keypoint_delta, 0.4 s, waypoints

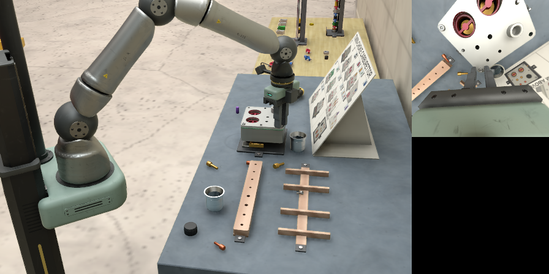R 198 645 1300, 0 100 0, 71 0 70, 18. Base. Camera 746, -2 47 88, 100 4 0

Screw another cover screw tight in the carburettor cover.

R501500499529501491468500514 B500500500
